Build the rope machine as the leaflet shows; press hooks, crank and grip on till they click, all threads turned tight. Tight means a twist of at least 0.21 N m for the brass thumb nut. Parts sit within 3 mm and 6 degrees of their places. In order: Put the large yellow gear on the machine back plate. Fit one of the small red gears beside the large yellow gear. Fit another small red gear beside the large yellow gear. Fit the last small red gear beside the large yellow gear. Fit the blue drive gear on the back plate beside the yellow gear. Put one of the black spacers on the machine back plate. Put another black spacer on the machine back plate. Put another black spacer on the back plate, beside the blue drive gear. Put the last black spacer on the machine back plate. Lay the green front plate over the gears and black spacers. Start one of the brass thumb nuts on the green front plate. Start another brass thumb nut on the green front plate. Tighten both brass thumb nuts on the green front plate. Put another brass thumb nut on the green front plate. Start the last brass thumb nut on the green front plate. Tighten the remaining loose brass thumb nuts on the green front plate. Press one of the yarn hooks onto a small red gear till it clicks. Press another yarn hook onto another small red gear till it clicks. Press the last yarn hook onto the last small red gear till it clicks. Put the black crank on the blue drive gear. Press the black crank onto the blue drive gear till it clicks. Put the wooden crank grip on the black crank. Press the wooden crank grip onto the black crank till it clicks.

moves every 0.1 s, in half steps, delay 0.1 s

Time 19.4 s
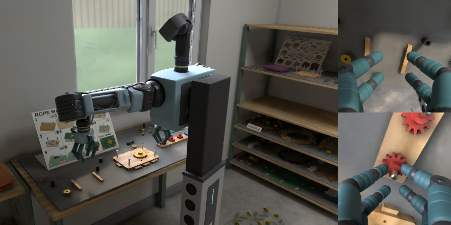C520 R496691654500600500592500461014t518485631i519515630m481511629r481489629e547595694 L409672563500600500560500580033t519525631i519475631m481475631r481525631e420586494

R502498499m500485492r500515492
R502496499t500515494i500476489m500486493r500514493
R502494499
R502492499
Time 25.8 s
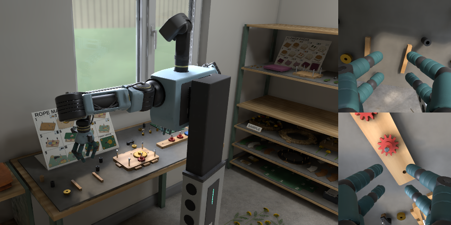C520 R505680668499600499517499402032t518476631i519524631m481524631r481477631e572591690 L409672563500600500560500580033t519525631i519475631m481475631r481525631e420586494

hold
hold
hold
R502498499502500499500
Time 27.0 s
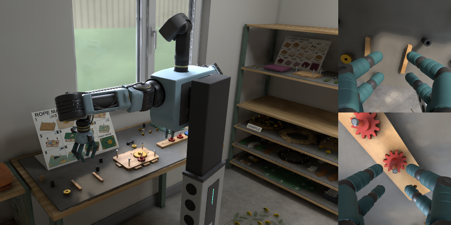C520 R507689670500600500512500401032t518476631i519524631m481524631r481477631e568593691 L409672563500600500560500580033t519525631i519475631m481475631r481525631e420586494

hold
R502506499
hold
hold
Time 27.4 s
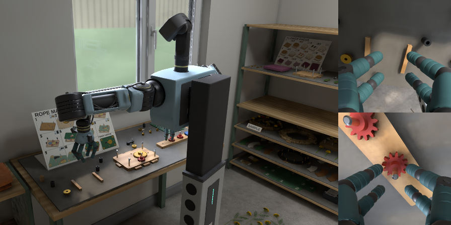C520 R507691670500600500512500401032t518476631i519524631m481524631r481477631e567594691 L409672563500600500560500580033t519525631i519475631m481475631r481525631e420586494

hold
Rt500507500i500495500m500494500r500506500
R502500499t500513500i500489500m500488500r500512500
Ri500489500m500488500r500512500
R502498499t500506499i500490500m500495500r500505500
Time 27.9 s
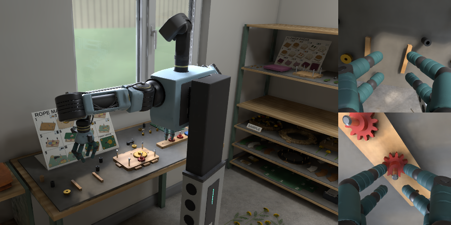C520 R507691670500600500512500401015t518486632i519517631m481515631r481485631e567594691 L409672563500600500560500580033t519525631i519475631m481475631r481525631e420586494

R502496499i500499500
R502496499t500508496i500490496m500492496r500509496
R502496499t500515494i500481491m500482491r500518491
R502492499t500518491i500474486m500477487r500523487
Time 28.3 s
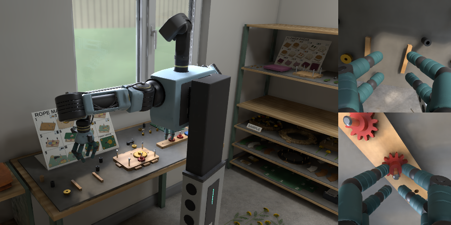C520 R507691670500600500512500401013t518487631i519516631m481507628r481493628e568594691 L409672563500600500560500580033t519525631i519475631m481475631r481525631e420586494

R502480499t500517492m500483490r500517490
R499466498
R496442498i500474487m500484492
R488426496t500516493
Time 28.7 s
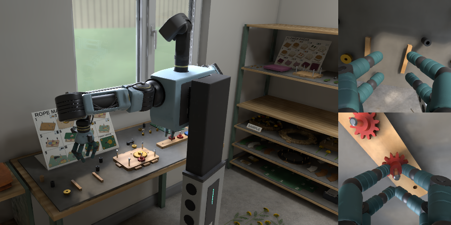C520 R507685670500600500512500401012t518488630i519516631m481506627r481495627e570592691 L409672563500600500560500580033t519525631i519475631m481475631r481525631e420586494

R461432492e477482508
R425452485e426482522
R388476476499502498500
R364490465
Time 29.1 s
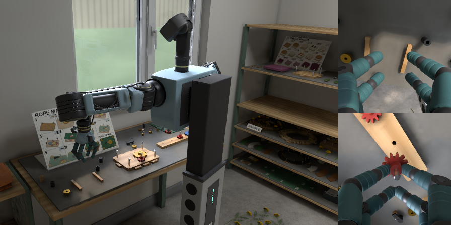C520 R495676668500600500512500401012t518488630i519516631m481506628r481495627e560590694 L409672563500600500560500580033t519525631i519475631m481475631r481525631e420586494

R360496451500502500500
R367498437
R382498419499502503500
R396498403e368512463
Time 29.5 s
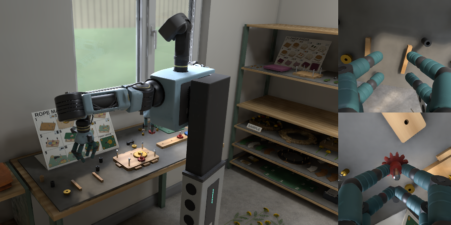C520 R471675659501600500510500401012t518488630i519516631m481506628r481495627e533592693 L409672563500600500560500580033t519525631i519475631m481475631r481525631e420586494

R411500386499504503500
R422504374
R437524364
R450544365
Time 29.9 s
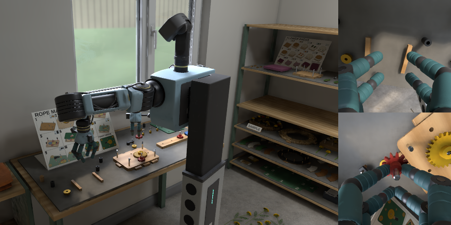C520 R456677638501600500509500400012t518488630i519516631m481506628r481495627e511595683 L409672563500600500560500580033t519525631i519475631m481475631r481525631e420586494

R465552389499502503500
R480546419
R492530455
hold
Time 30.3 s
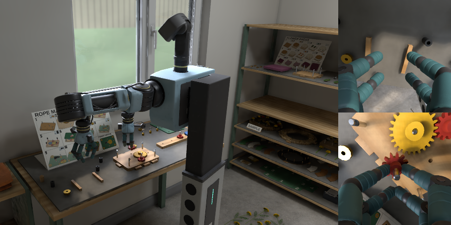C520 R451685622501600501508501400012t518488630i519516631m481506628r481495627e500602673 L409672563500600500560500580033t519525631i519475631m481475631r481525631e420586494

hold
hold
hold
R503500501498498501500i500473486
R504502502496496501500
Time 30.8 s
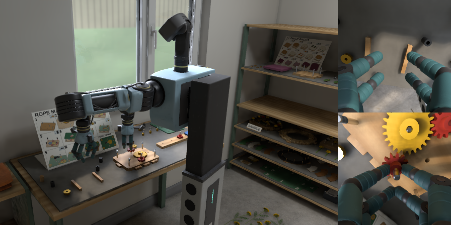C520 R450685621500600500508500400012t518488630i519516631m481506628r481495627e500602672 L409672563500600500560500580033t519525631i519475631m481475631r481525631e420586494

R503504505493492500500
R502508503
R504510502
R503512501
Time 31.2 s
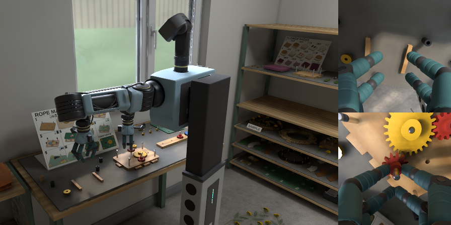C520 R451686622500600497511497401012t518488630i519516631m481506628r481495627e501603673 L409672563500600500560500580033t519525631i519475631m481475631r481525631e420586494

R503512501
R503512501
R503512501
R503512501
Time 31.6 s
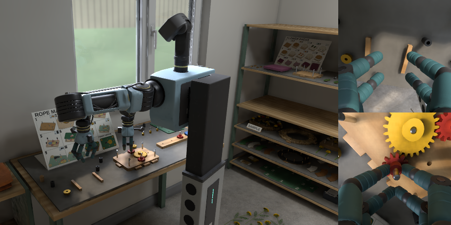C520 R451689621500600497512497401012t518488630i519516631m481506628r481495627e501605673 L409672563500600500560500580033t519525631i519475631m481475631r481525631e420586494

R503512501
hold
hold
hold
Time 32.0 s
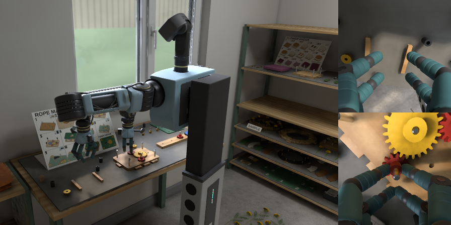C520 R451691622500600497512497401012t518488630i519516631m481506628r481495627e501605672 L409672563500600500560500580033t519525631i519475631m481475631r481525631e420586494

R503500501t500512496i500479490m500488494r500512494
Rt500504499i500493497m500496498r500504498
Rt500499500i500501500m500501500r500499500
R503496501t500497500i500503500m500503500r500497500
R503484501t500495500i500505500m500505500r500495500
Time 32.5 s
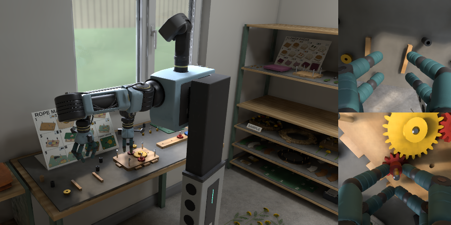C520 R451691622500600497512497401016t518486631i519518631m481507628r481493628e501605672 L409672563500600500560500580033t519525631i519475631m481475631r481525631e420586494

R503468501t500489500i500510500m500513502r500487502e496478505
R503444501t500491500i500507500m500514502r500487502
R503428501500498500500i500503500m500512502r500488502
R509438506499492498500t500499500
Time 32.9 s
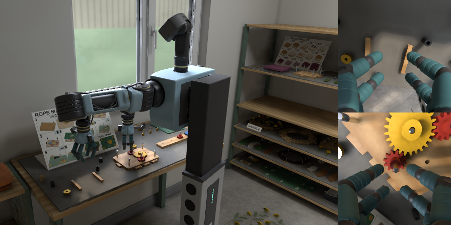C520 R451682622500600497512497401033t518476631i519525631m481520630r481481630e501600674 L409672563500600500560500580033t519525631i519475631m481475631r481525631e420586494

R514460514499482498500m500504501r500496501
R534482540500458500500i500499500
R555494562500430500500r500498501
R578498585503406501500
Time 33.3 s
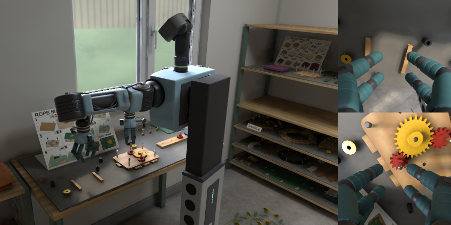C520 R455677627501600497534497406032t518476631i519525631m481523631r481477631e507596680 L409672563500600500560500580033t519525631i519475631m481475631r481525631e420586494

R594500596503392501500
R605500601503384501500e607466561
R613500598502382499500e617460554
R620500598502382499500
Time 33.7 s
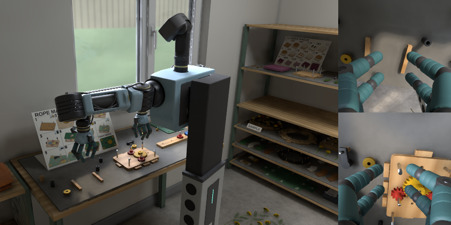C520 R473677645501600499586499449032t518476631i519524631m481524631r481476631e525591691 L409672563500600500560500580033t519525631i519475631m481475631r481525631e420586493

R625500595502382499500
R631500593500382500500e672492518
R636500590500380500500e694508497
R639500588501380502500e706520467
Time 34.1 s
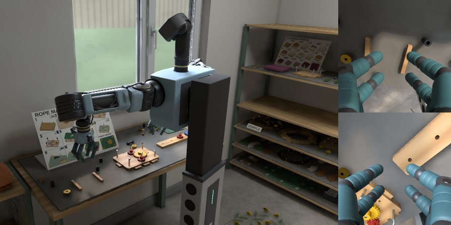C520 R495677661501600499598500518032t518476631i519524631m481524631r481476631e555588694 L409672563500600500560500580033t519525631i519475631m481475631r481525631e420586493

R644500587503382501500
R643502586502386499500
R635504578502392499500
R607514561502414499500
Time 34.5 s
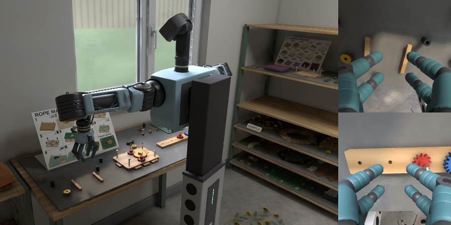C520 R519677676499600499563501578032t518476631i519524631m481524631r481476631e589590681 L409672563500600500560500580033t519525631i519475631m481475631r481525631e420586494

R576520543502440499500
R543518525502466499500
hold
hold
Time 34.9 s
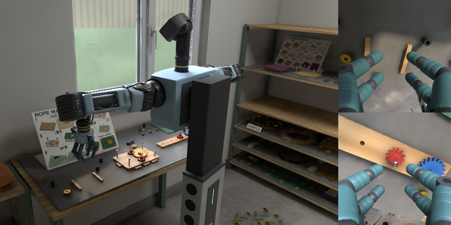C520 R529680681499600500539501592032t518476631i519524631m481524631r481476631e597589674 L409672563500600500560500580033t519525631i519475631m481475631r481525631e420586494

hold
hold
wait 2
R500500500
R499500498
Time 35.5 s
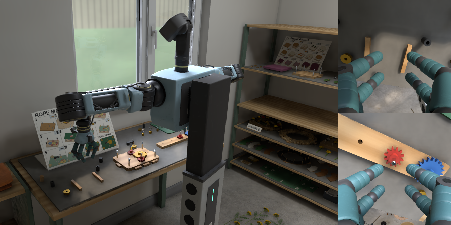C520 R529680681500600500539500592032t518476631i519524631m481524631r481476631e597589674 L409672563500600500560500580033t519525631i519475631m481475631r481525631e420586494

hold
hold
hold
R501514497
R501530497
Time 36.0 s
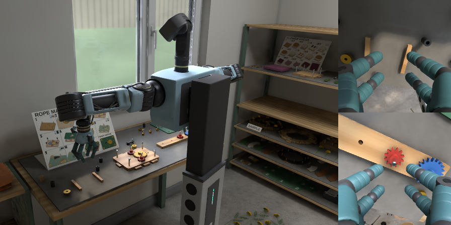C520 R529681681500600500539500592032t518476631i519524631m481524631r481476631e596589675 L409672563500600500560500580033t519525631i519475631m481475631r481525631e420586494

R499544498
R500548500
R502540499
R501528497
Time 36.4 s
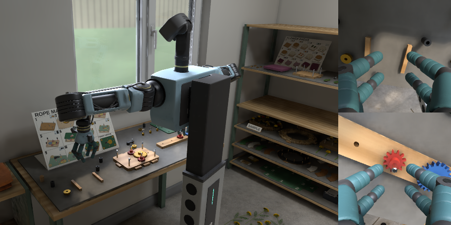C520 R529688681500600500539500592032t518476631i519524631m481524631r481476631e592590679 L409672563500600500560500580033t519525631i519475631m481475631r481525631e420586494

R501514497
R501506497500500500500
R502500499
hold
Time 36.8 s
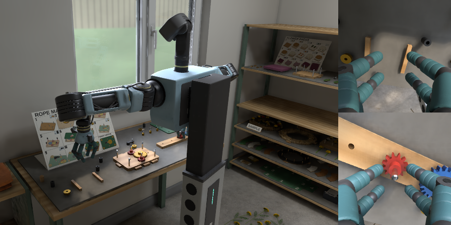C520 R529691681500600500539500592032t518476631i519524631m481524631r481476631e590590680 L409672563500600500560500580033t519525631i519475631m481475631r481525631e420586494

hold
R502500499t500506500i500494500m500494500r500506500
Rt500512500i500488500m500488500r500512500
Rt500512500i500488500r500512500
R502498499t500503499i500495499m500496499r500505499
